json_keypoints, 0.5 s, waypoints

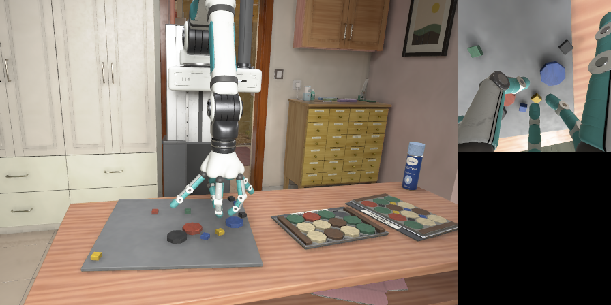R 568 39 60, 0 -1 -100, 93 38 0, 36, tips 0 -26 147, 113 -36 129, 15 21 147, -15 21 147, -113 -37 129. Base. Camera 1347 -52 412, -96 13 -26, 13 99 4
{"arm": {"points": [568.8, 39.3, 180.4, 542.5, 28.0, 60.5, 594.5, 49.2, 60.3], "thumb": [0.0, -25.9, 146.6], "index": [112.7, -36.3, 129.4], "middle": [15.2, 21.5, 147.0], "ring": [-15.2, 21.1, 147.1], "little": [-112.7, -36.9, 129.2]}, "base": [0.0, 0.0, 0.000]}

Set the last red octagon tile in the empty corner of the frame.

{"arm": {"points": [585.4, -31.8, 180.2, 551.5, -45.8, 60.1, 620.3, -18.5, 60.3], "thumb": [0.0, -35.3, 146.5], "index": [113.3, -36.4, 129.3], "middle": [20.3, 28.6, 147.0], "ring": [-20.4, 28.3, 147.1], "little": [-112.6, -37.0, 129.5]}}
